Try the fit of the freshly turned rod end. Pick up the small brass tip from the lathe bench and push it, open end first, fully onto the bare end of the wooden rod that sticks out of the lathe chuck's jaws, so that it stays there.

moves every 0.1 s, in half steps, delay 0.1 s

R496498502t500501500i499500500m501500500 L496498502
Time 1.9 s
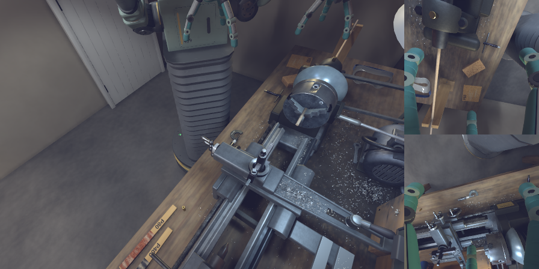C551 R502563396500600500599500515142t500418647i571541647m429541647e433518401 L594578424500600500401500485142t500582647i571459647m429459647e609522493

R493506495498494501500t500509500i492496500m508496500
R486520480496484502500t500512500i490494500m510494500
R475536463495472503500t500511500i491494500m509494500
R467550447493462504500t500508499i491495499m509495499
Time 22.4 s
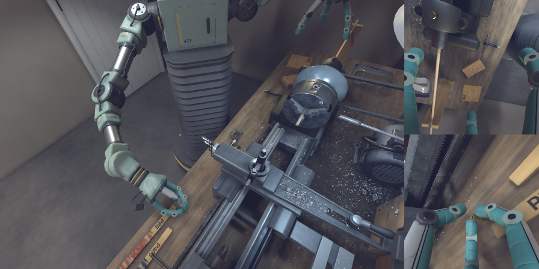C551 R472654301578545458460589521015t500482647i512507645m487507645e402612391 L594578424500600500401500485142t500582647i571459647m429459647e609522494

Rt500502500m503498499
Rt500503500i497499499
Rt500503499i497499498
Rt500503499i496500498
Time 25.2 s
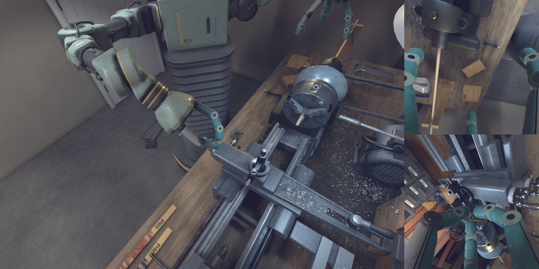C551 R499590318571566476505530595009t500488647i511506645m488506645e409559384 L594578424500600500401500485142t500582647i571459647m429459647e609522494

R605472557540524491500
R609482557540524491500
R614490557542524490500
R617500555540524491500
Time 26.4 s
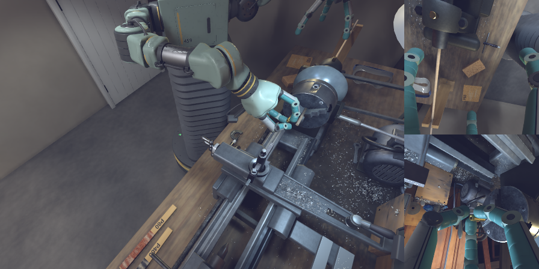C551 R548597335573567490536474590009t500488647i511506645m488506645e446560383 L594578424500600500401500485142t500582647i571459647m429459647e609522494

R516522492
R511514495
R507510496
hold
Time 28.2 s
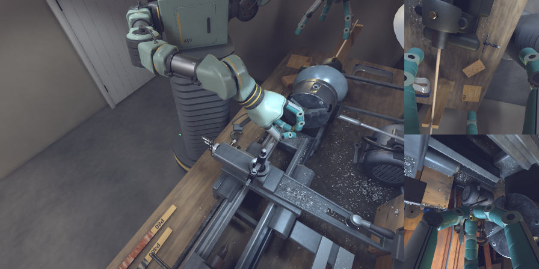C551 R551602333574567490536474590009t500488647i511506645m488506645e452565383 L594578424500600500401500485142t500582647i571459647m429459647e609522494

hold
R502498508
R500498509498502501500
R500496509492510506500
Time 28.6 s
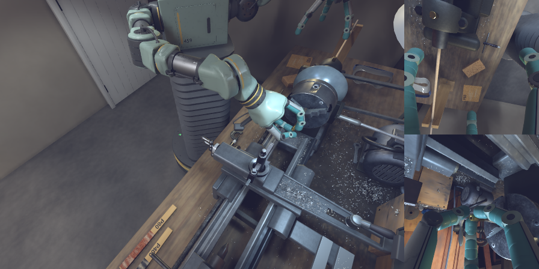C551 R552602334573568490536474590009t500488647i511506645m488506645e453565384 L594578424500600500401500485142t500582647i571459647m429459647e609522494

R500496509484520513500
R501496511477528516500e503436514
R501496511475530517500e520424521
R501496511474530520500e533424530
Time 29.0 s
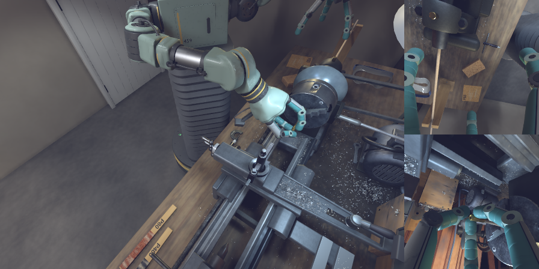C551 R552602334568570479545483588009t500488647i511506644m488506645e452559384 L594578424500600500401500485142t500582647i571459647m429459647e609522494

R503496510476528519500
R501496506484522513500
hold
R495498503498504501500
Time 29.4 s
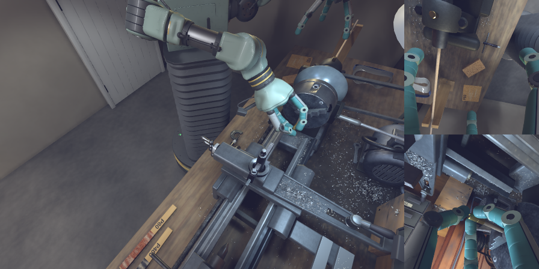C551 R553602335556572459559500581008t500488647i511505644m488505645e457547390 L594578424500600500401500485142t500582647i571459647m429459647e609522494

hold
hold
R499498503
R500498504
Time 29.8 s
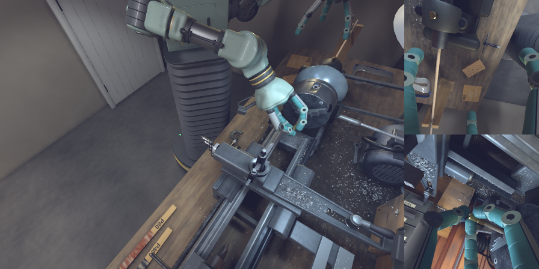C551 R552602335554572457561501579009t500488647i510506645m488506645e457546390 L594578424500600500401500485142t500582647i571459647m429459647e609522493

R504498507
R504498512
R507498514
R508496516
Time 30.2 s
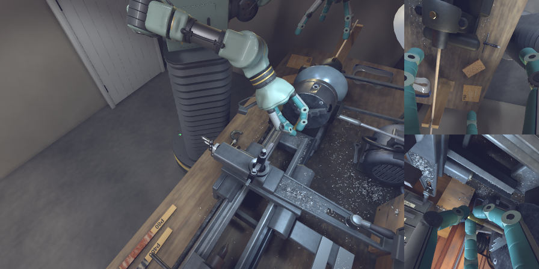C551 R553603335554572457561501579009t500488647i511505645m488505645e458546390 L594578424500600500401500485142t500582647i571459647m429459647e609522494

R510496520
R510494524
R512494528t500505498
R513494529t500510495
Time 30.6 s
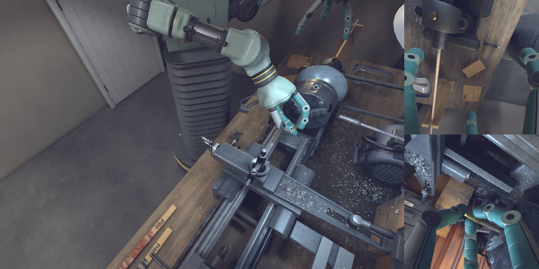C551 R554603336554572457561501579011t500483649i511505645m488505645e459545391 L594578424500600500401500485142t500582647i571459647m429459647e609522494

R515496530t500516492
R516496532t500523488
R518496531t500529484
R519496533t500529483 L498498505
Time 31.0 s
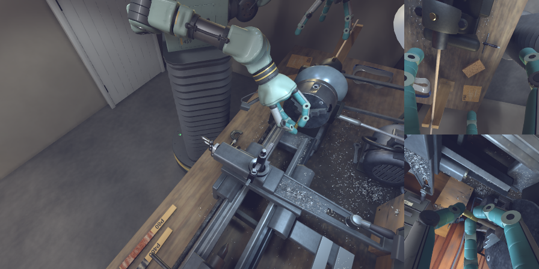C551 R555602338554572456562502579013t500481649i511505645m488505645e460544392 L594578424500600500401500485142t500582647i571459647m429459647e609522494

hold
L500496509
R514496529
R510498520 L503496510
